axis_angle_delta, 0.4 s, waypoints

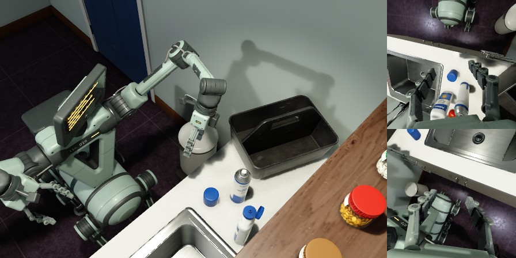R 369 -206 197, 28 37 -89, 22 -92 -31, 76. L 488 235 212, -2 -29 -96, -38 89 -26, 84. Camera 924 -178 1129, -43 40 -81, 68 73 0

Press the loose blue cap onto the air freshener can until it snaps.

right position: 1.1 0.9 -0.5; rotation: 0.70 -0.64 0.33 25.3
left position: 2.1 1.8 -1.3; rotation: -0.60 0.18 0.78 25.1
